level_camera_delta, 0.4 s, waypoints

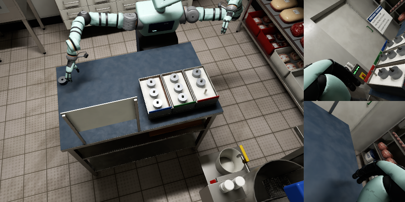R -489 1137 841, 1 100 0, -44 0 -90, 69, tips 12 -2 104, 18 80 106, 3 80 106. L 438 958 1052, -13 90 -42, 29 44 85, 24, tips 12 -21 105, 18 -57 105, 4 -57 105. Base. Camera 2075, 0 87 50, 100 0 0

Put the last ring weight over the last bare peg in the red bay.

R407534512500499501501t500500500i500500500m500500500 L500500500500500500499t500499500i500500500m500500500 B500500500
